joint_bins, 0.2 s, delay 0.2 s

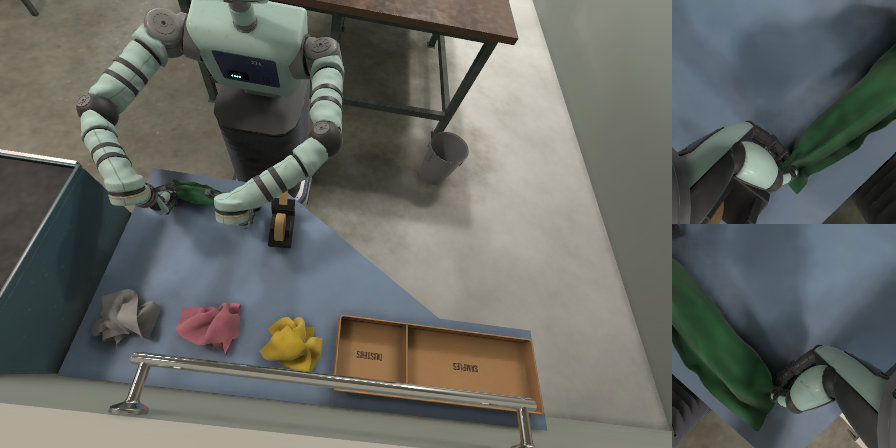R joints 84 43 -55 73 143 -140 101, 533 -156 34, -84 0 -54, 54 -1 -84, 0, tips 13 35 104, 18 45 105, 3 44 104. L joints 105 36 -88 64 149 -112 83, 538 75 35, -84 3 -54, -54 0 84, 1, tips 13 -34 103, 17 -48 104, 3 -47 104. Torso joints 118. Base. Camera 961 297 875, -44 5 -90, -12 99 11

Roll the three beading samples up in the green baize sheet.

130 124 130 118 122 128 122 0 128 128 128 128 128 128 128 128 128 128 123 129 117 127 126 123 0 128 128 128 128 128 128 128 128 128 128 128 128 128
